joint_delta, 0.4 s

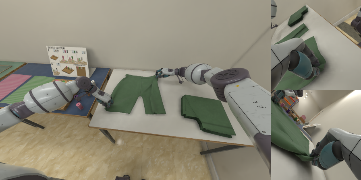R joints 100 22 -130 33 -149 -67 -136, 921 -140 54, 30 57 -77, -5 81 58, 0, tips 20 46 154, 35 61 154, 5 61 153. L joints 51 63 -46 111 93 -66 -59, 540 273 35, 0 4 -100, 0 100 4, 0, tips 21 -48 153, 30 -66 155, 6 -65 154. Torso joints 482. Base. Camera 192 8 662, 65 7 -76, 11 -99 0

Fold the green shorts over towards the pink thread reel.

R500500500500500500500501t505529489i493482492m501494497 L495502500492502502489500t503479492i499512495m500504497 B500500500
